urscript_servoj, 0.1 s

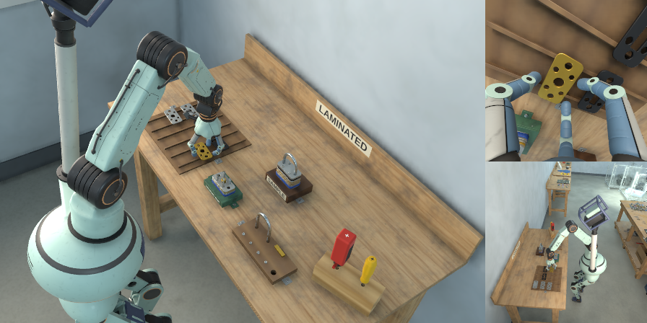R joints -36 31 109 -9 34 33, 362 277 22, 0 0 -100, 98 18 0, 57, tips 0 -52 147, 25 14 147, -25 15 147. Torso joints 268. Base. Camera -16 -995 1317, 26 65 -71, 94 -33 5
servoj([-0.6227, 0.5327, 1.9102, -0.1511, 0.5878, 0.5675])
rq_move(153)
set_thumb([0.000, -0.052, 0.147])
set_index([0.025, 0.014, 0.147])
set_middle([-0.025, 0.015, 0.147])
set_torso([0.268])
set_base([0.000, 0.000, 0.0000])

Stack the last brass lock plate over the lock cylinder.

servoj([-0.6216, 0.5447, 1.9117, -0.1543, 0.5723, 0.5703])
set_middle([-0.025, 0.014, 0.147])
